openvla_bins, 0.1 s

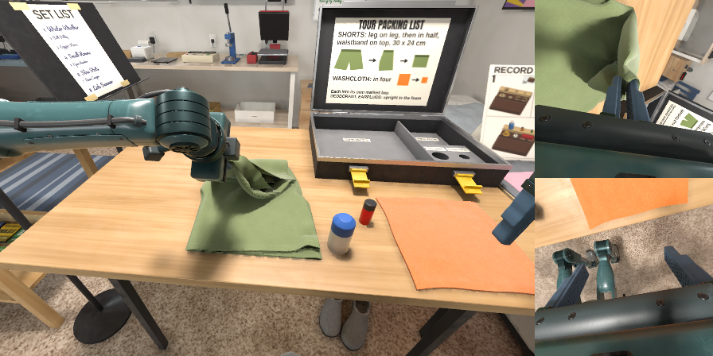R 354 72 284, -1 81 58, 100 6 -7, 108. L -88 -35 490, 7 16 98, 6 -99 16, 10. Base. Head 5 36. Camera 1191, 0 -81 -59

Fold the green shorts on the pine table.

123 125 133 128 131 133 239 128 128 128 128 129 127 12 128 128 128 128 128
